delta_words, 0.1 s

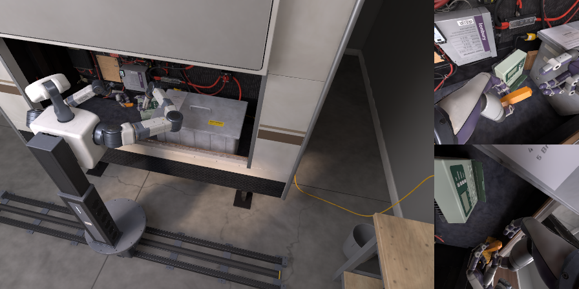R -523 1209 1467, -91 29 30, 19 93 -33, 53, tips 15 13 124, 24 81 125, 6 81 125, -10 40 66, -22 39 60. L -614 1247 1492, 45 84 -31, -32 -17 -93, 19, tips 15 -30 123, 23 -66 125, 6 -64 124, -10 -43 56, -22 -42 51. Base. Camera 1536, 2 74 67, 100 -2 0

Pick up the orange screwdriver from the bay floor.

R right 7 down 7 near 1 tipaway 3 ccw 5 tipright 3 open 1t500500500i500500500m500500500r500500500l500500500 L up 1 tipaway 0 close 15t504469486i498518494m499516493r500500500l500500500 B500500500
